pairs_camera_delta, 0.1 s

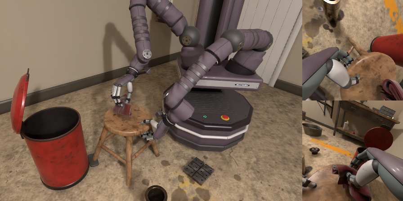R -136 16 928, -4 99 16, -74 8 -67, 9, tips 18 34 138, 21 58 141, 4 57 140, -13 53 137, -28 54 121. L -41 133 932, -72 -7 69, 5 -100 -5, 28, tips 17 -25 139, 21 -70 140, 4 -65 141, -12 -62 135, -28 -66 121. Camera 908, 5 -84 -53

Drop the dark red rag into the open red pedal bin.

R: position x=-51 y=-26 z=-14 rotation rx=-4.3 ry=+2.5 rz=+5.9 grip=-9 thumb thumb_x=+1 thumb_y=+28 thumb_z=-12 index index_x=-2 index_y=-22 index_z=-9 middle middle_x=+1 middle_y=-11 middle_z=-4 ring ring_x=+0 ring_y=-3 ring_z=-1 little little_x=+0 little_y=-2 little_z=+0 | L: position x=+3 y=+3 z=+3 rotation rx=-0.8 ry=+0.5 rz=-0.6 grip=-15 thumb thumb_x=-7 thumb_y=-28 thumb_z=-9 index index_x=-1 index_y=+18 index_z=-6 middle middle_x=+0 middle_y=+12 middle_z=-5 ring ring_x=+1 ring_y=+4 ring_z=-2 little little_x=+0 little_y=+0 little_z=+0
